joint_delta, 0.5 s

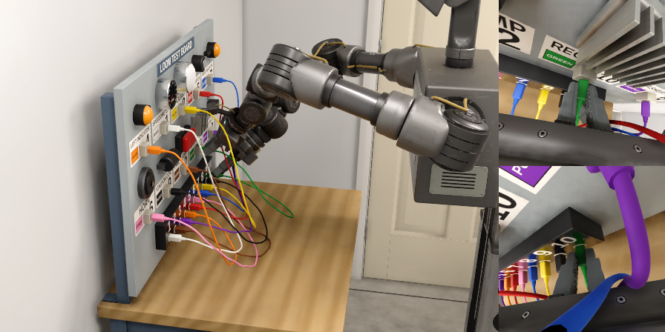R joints 85 43 -107 105 -22 -31 -34, 651 -189 97, 68 35 -64, -3 -86 -50, 13. L joints 107 -12 -118 76 -46 -19 6, 663 -130 193, 66 -27 -70, -3 -94 34, 13. Torso joints 735. Base. Camera 255 1610 890, 16 -91 -39, -99 -17 0

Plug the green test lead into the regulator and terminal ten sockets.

R504506501513494496505511 L505503504512494497507511 B500500500
